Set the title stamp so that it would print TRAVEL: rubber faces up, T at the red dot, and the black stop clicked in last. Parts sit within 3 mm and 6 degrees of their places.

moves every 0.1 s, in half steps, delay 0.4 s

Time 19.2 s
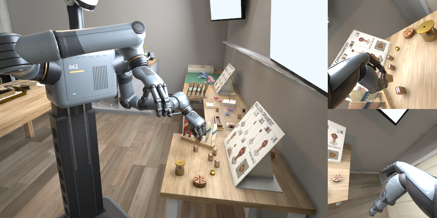C520 R494562427501600500569499428096t517487622i529606623m506607625r482607621e403518392 L549628515525596508435511575006t516470623i525440625m506455564r486458556e450601579

L540438575499488510500
L549450578502482509500
L557468580507476506500
L561486575511470505500
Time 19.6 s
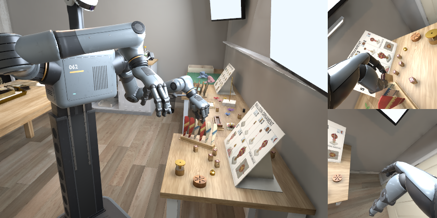C520 R494562427501600500569499428096t517487622i529606623m506607625r482607621e403518392 L553613527519598503436511576006t516470623i525440625m506455564r486458556e456597585

L561504573512466501500
L559516572513464499500
L555526573513464497500
L552534574512464495500t504488497r500499500
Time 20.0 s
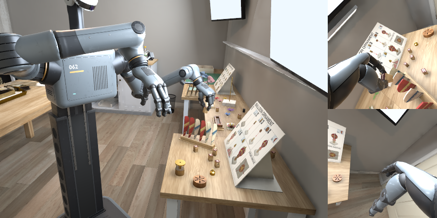C520 R494562427501600500569499428096t517487622i529606623m506607625r482607621e403518392 L565602546512599507425504566006t516470623i525440625m506455564r486458556e467591589

L549542578510464492500
L547548579510464492500
L544554581508464492500
L542558580507466489500
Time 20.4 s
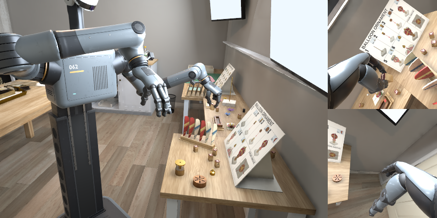C520 R494562427501600500569499428096t517487622i529606623m506607625r482607621e403518392 L577605562509598518410500544006t516470623i525440625m506455564r486458556e472589588

L539562579507466489500
L535566576507468489500
L530570566505470489500
L523570552503474490500
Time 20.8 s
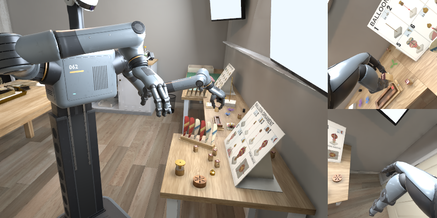C520 R494562427501600500569499428096t517487622i529606623m506607625r482607621e403518392 L588615580507596525402503519006t518470623i525440625m506455564r486457556e475591585

L517564536502480492500t501489497
L509552519504488495500
L503536505503494497500
L499518498
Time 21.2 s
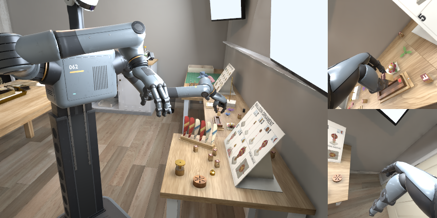C520 R494562427501600500569499428096t517487622i529606623m506607625r482607621e403518392 L595627595507595529400508498006t518470623i525440625m506455564r486457556e478593581

hold
hold
hold
L499504502500498500500
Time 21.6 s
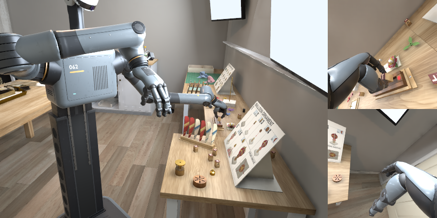C520 R494562427501600500569499428096t517487622i529606623m506607625r482607621e403518392 L597638600507595531402512487006t517470623i525440625m506455564r486457556e480596576

L501506502499492502500
L501508502499488502500
L503510503499488502500
L501512502501488502500
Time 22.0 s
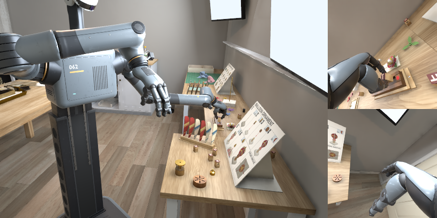C520 R494562427501600500569499428096t517487622i529606623m506607625r482607621e403518392 L597639600508595531402512487006t517470623i525440625m506455564r486457556e480596576

L501510502502490501500
L499510502
L499510502
L500510500
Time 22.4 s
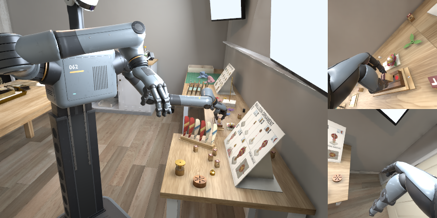C520 R494562427501600500569499428096t517487622i529606623m506607625r482607621e403518392 L597641601503595532403511478006t517470623i525440625m506455564r486457556e483596573

L500510500
L500510500
L499510498
L499508496
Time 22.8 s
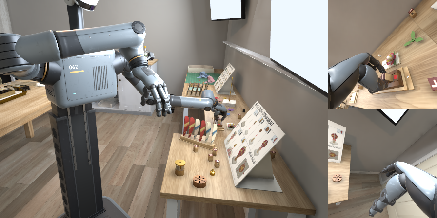C520 R494562427501600500569499428096t517487622i529606623m506607625r482607621e403518392 L597643601503595532404511476006t517470623i525440625m506455564r486457556e483597572

L499504496
hold
L499504498
hold
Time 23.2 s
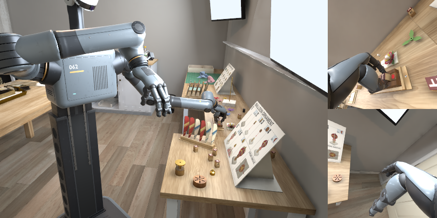C520 R494562427501600500569499428096t517487622i529606623m506607625r482607621e403518392 L597645601503595532404511476006t516470623i525440625m506455564r486457556e483597571

Lt504489497
L500502500
Lt504490498
Lt502495499i500506498
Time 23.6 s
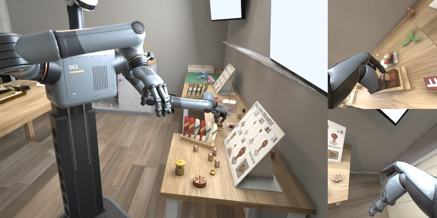C520 R494562427501600500569499428096t517487622i529606623m506607625r482607621e403518392 L597645600503595532404511476006t516470623i525440625m506455564r486457556e483597571

Lt499500500i500499500
Lt500501500
Lt500502500i500499500
Lt500503500i500498500
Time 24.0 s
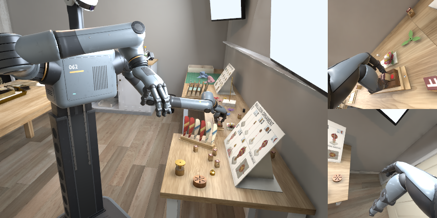C520 R494562427501600500569499428096t517487622i529606623m506607625r482607621e403518392 L597645600503595532404511476006t516470623i525440625m506455564r486457556e483597571

Lt500504500i500497500
Lt501511501i501488500m500501504r500502504
Lt501513501i501487500m500502507r500501505
Lt502514501i501492500m500502508r500501505
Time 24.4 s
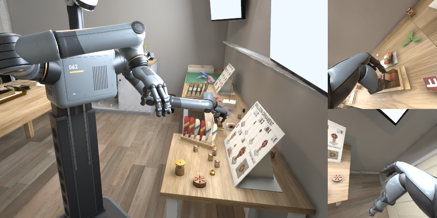C520 R494562427501600500569499428096t517487622i529606623m506607625r482607621e403518392 L597645600503595532404511476008t515471623i525438625m506455564r486457556e483597571

Lt502508500i500499500m500500506r500501505
Lt501498500m500499504r500501505
Lt500495500r500501504
Lm500500502
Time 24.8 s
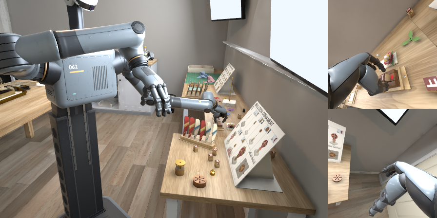C520 R494562427501600500569499428096t517487622i529606623m506607625r482607621e403518392 L597646600503595532404511476025t516483624i526425625m506457570r487458561e483597571

Lm500500501
hold
hold
L501490498
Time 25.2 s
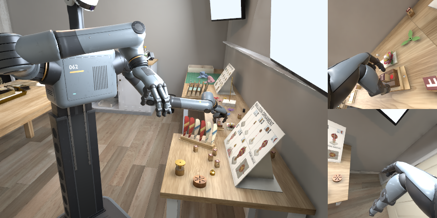C520 R494562427501600500569499428096t517487622i529606623m506607625r482607621e403518392 L597645600503595532404511476023t517481624i526427625m506456575r487460566e483597571

L499476496498502499500t500499500
L498458493
L497442489499504502500
L495428474499510502500
L489420456499516504500
L479428438498520506500
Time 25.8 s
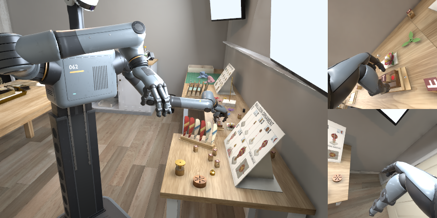C520 R494562427501600500569499428096t517487622i529606623m506607625r482607621e403518392 L597642600503595531403511477022t517481624i526427625m506456575r487460566e482597572

L474444420496526505500
L468460411498526506500
L465464408499524504500
L463466407499522502500
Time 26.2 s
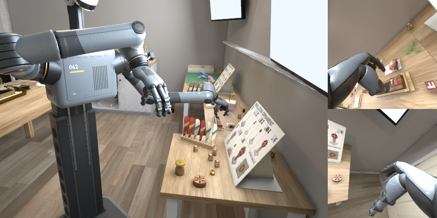C520 R494562427500600500569499428096t517487622i529606623m506607625r482607621e403518392 L596629594504595531402510483022t517480624i526427625m506456575r487460566e481596575

L461466407500522500500e482506504
L462468405502522499500
L461468407502520499500
L461466407503518497500
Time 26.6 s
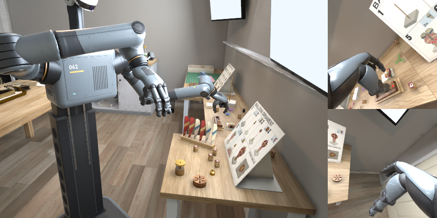C520 R494562427500600500569499428096t517487622i529606623m506607625r482607621e403518393 L588618573507595529400507504022t517480624i526427625m506456575r487460566e475598576

L459468406503518497500
L455476405503520497500
L453482406503522497500
L448498411502526499500
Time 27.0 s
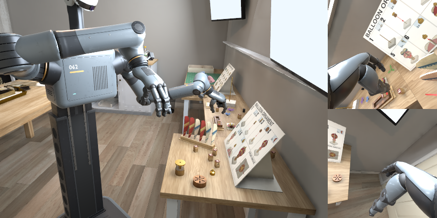C520 R494562427500600500569499428096t517487622i529606623m506607625r482607621e403518393 L580611553513595530402508519022t517480624i526427625m506456575r487460566e473599575

L443518418502530501500
L442542432500530500500e458504516
L441562449498532501500
L444578468498532501500
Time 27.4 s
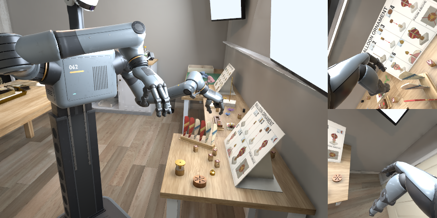C520 R494562427500600500569499428096t517487622i529606623m506607625r482607621e403518393 L572606535520593530406510532022t517480624i526427625m506456575r487460566e472601574

L450588484495530503500
L458588495495526503500
L465580501495524503500
L474566503498518501500
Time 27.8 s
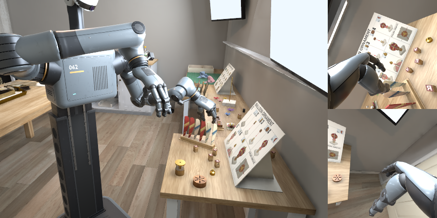C520 R494562427500600500569499428096t517487622i529606623m506607625r482607621e403518393 L558616519527593524417510555022t517480624i526427625m506456575r487460566e460602578

L484552506498514501500
L492532506
hold
hold
